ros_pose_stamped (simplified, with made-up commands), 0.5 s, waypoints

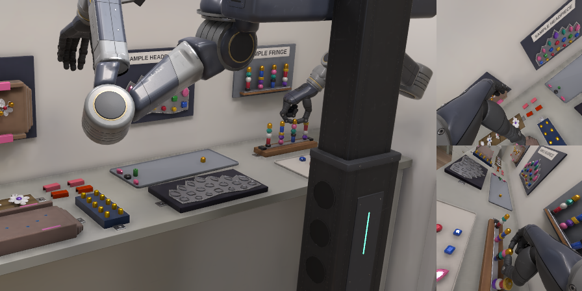R 459 -348 900, 2 5 -100, 37 93 5, 4, tips 18 32 106, 18 59 107, 6 44 73, -10 40 65, -21 39 59. L 356 401 1149, 0 0 -100, -100 0 0, 96, tips 15 12 123, 21 -106 124, 4 -106 125, -13 -107 122, -28 -104 102. Base. Camera -941 947 1434, 77 -55 -31, -57 -82 6
right_pose: {position: {x: 0.4592, y: -0.3477, z: 0.9004}, orientation: {x: 0.188, y: 0.982, z: 0.026, w: 0.004}}
right_gripper: {position: 0.0044}
right_thumb: {thumb_x: 0.0178, thumb_y: 0.0323, thumb_z: 0.1060}
right_index: {index_x: 0.0183, index_y: 0.0594, index_z: 0.1075}
right_middle: {middle_x: 0.0063, middle_y: 0.0439, middle_z: 0.0726}
right_ring: {ring_x: -0.0100, ring_y: 0.0400, ring_z: 0.0646}
right_little: {little_x: -0.0212, little_y: 0.0393, little_z: 0.0586}
left_pose: {position: {x: 0.3560, y: 0.4007, z: 1.1488}, orientation: {x: 0.707, y: -0.707, z: -0.001, w: 0.002}}
left_gripper: {position: 0.0960}
left_thumb: {thumb_x: 0.0150, thumb_y: 0.0120, thumb_z: 0.1231}
left_index: {index_x: 0.0211, index_y: -0.1056, index_z: 0.1242}
left_middle: {middle_x: 0.0040, middle_y: -0.1062, middle_z: 0.1253}
left_ring: {ring_x: -0.0126, ring_y: -0.1069, ring_z: 0.1215}
left_little: {little_x: -0.0282, little_y: -0.1044, little_z: 0.1022}
base: {forward: 0.0000, left: 0.0000, turn_left: 0.000}

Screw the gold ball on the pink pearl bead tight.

right_pose: {position: {x: 0.4568, y: -0.3495, z: 0.9003}, orientation: {x: 0.593, y: 0.805, z: 0.020, w: 0.013}}
right_gripper: {position: 0.0000}
right_thumb: {thumb_x: 0.0177, thumb_y: 0.0375, thumb_z: 0.1038}
right_index: {index_x: 0.0193, index_y: 0.0522, index_z: 0.1053}
right_middle: {middle_x: 0.0064, middle_y: 0.0440, middle_z: 0.0669}
right_ring: {ring_x: -0.0099, ring_y: 0.0399, ring_z: 0.0591}
right_little: {little_x: -0.0205, little_y: 0.0398, little_z: 0.0551}
left_pose: {position: {x: 0.3544, y: 0.4007, z: 1.1492}, orientation: {x: 0.707, y: -0.707, z: 0.000, w: 0.001}}
